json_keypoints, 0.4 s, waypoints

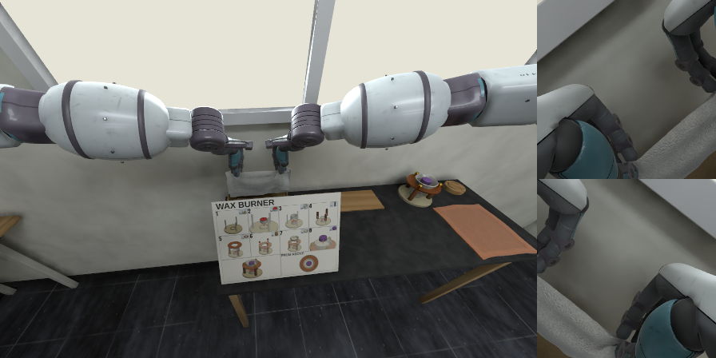R 678 -98 272, 0 0 -100, 99 16 0, 3, tips 22 51 151, 30 74 154, 6 73 153. L 677 67 273, 1 0 -100, -99 16 -1, 0, tips 23 -51 151, 30 -71 154, 6 -69 153. Base. Head -5 42. Camera 159 -5 693, 74 -7 -67, -9 -100 0
{"right": {"points": [678.3, -98.4, 391.8, 667.3, -100.1, 271.8, 689.7, -96.4, 271.8], "thumb": [22.4, 50.6, 150.9], "index": [29.7, 73.9, 153.8], "middle": [5.9, 73.5, 152.9]}, "left": {"points": [675.7, 66.4, 392.9, 666.6, 68.5, 272.8, 686.4, 65.3, 273.0], "thumb": [22.7, -50.6, 151.4], "index": [30.1, -70.9, 153.9], "middle": [6.0, -69.4, 152.6]}, "base": [0.0, 0.0, 0.000], "head": [-0.087, 0.733]}

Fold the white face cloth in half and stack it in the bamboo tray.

{"right": {"points": [678.6, -100.3, 391.3, 668.9, -101.5, 271.3, 688.6, -98.3, 271.3], "thumb": [23.7, 67.7, 143.9], "index": [29.3, 60.2, 148.8], "middle": [6.3, 69.6, 151.2]}, "left": {"points": [676.0, 64.9, 392.7, 666.9, 67.2, 272.7, 686.7, 64.0, 272.8], "thumb": [24.3, -67.7, 144.8], "index": [29.4, -56.9, 148.7], "middle": [6.2, -65.4, 150.7]}, "base": [-0.1, 0.1, 0.000]}
